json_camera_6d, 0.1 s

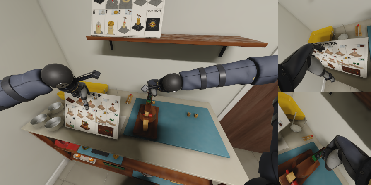R 68 9 560, -6 63 78, -30 -75 58, 0, tips 21 44 80, 18 45 123, 6 44 74, -10 40 66, -22 39 60. L -270 39 479, 0 78 63, 41 57 -71, 96, tips 15 13 123, 24 -106 124, 6 -106 125, -10 -40 66, -21 -39 59. Base. Camera 648, 0 -78 -63
{"right": {"position": [0.068, 0.009, 0.560], "rotation": [-0.951, 0.198, -0.236, -0.302, -0.754, 0.584], "gripper": 0.000, "thumb": [0.021, 0.044, 0.080], "index": [0.018, 0.045, 0.123], "middle": [0.006, 0.044, 0.074], "ring": [-0.010, 0.040, 0.066], "little": [-0.022, 0.039, 0.060]}, "left": {"position": [-0.270, 0.039, 0.479], "rotation": [0.913, -0.260, 0.316, 0.409, 0.572, -0.711], "gripper": 0.096, "thumb": [0.015, 0.013, 0.123], "index": [0.024, -0.106, 0.124], "middle": [0.006, -0.106, 0.125], "ring": [-0.010, -0.040, 0.066], "little": [-0.021, -0.039, 0.059]}, "base": [0.000, 0.000, 0.000]}

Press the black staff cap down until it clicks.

{"right": {"position": [0.068, 0.010, 0.561], "rotation": [-0.951, 0.199, -0.236, -0.302, -0.753, 0.584], "gripper": 0.000, "thumb": [0.021, 0.044, 0.080], "index": [0.017, 0.047, 0.124], "middle": [0.006, 0.043, 0.075], "ring": [-0.010, 0.040, 0.067], "little": [-0.022, 0.039, 0.060]}, "left": {"position": [-0.270, 0.039, 0.480], "rotation": [0.913, -0.260, 0.316, 0.409, 0.571, -0.712], "gripper": 0.096, "thumb": [0.015, 0.013, 0.123], "index": [0.024, -0.105, 0.124], "middle": [0.006, -0.106, 0.125], "ring": [-0.010, -0.040, 0.067], "little": [-0.021, -0.039, 0.059]}, "base": [0.000, 0.000, 0.000]}
